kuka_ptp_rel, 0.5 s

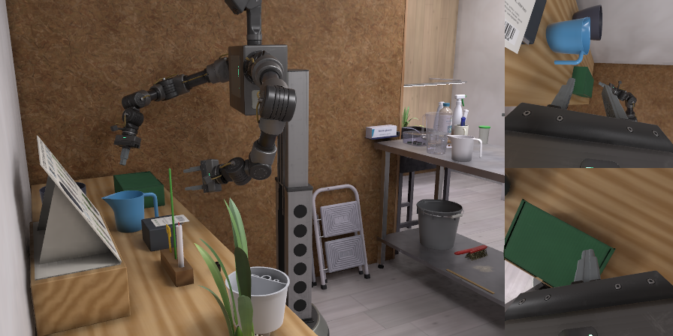R joints 71 28 -86 81 -56 -14 82, 625 -136 154, 27 34 -90, 79 -62 0, 0. L joints 37 79 -115 114 51 13 -53, 379 366 185, 77 -60 -23, 2 -34 94, 51. Torso joints 934. Base. Camera 500 2040 624, -20 -95 -23, -98 21 -2

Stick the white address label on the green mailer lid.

R: PTP_REL {A1 0.00, A2 -0.02, A3 0.00, A4 -0.06, A5 0.00, A6 0.03, A7 -0.03}
L: PTP_REL {A1 -8.38, A2 0.02, A3 0.51, A4 -9.22, A5 9.78, A6 -0.63, A7 23.42}
